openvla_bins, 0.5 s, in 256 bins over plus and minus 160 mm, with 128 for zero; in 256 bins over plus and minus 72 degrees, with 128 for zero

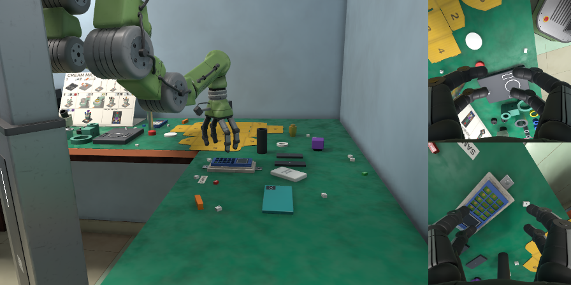R 21 3 1176, 6 96 28, -61 -19 77, 89, tips 18 -55 147, 18 50 147, -18 50 147, -18 -50 147. L -280 -202 1490, 4 96 27, -50 25 -83, 34, tips 18 25 130, 18 -25 131, -18 -25 130, -18 25 131. Base. Camera 398, -3 -96 -27

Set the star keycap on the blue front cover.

109 127 153 128 52 105 104 128 139 122 128 114 115 128 113 115 128 143 115 128 128 128 128 128 128 69 128 128 128 128 128 128 128 128 128 128 128 128 128 128 128
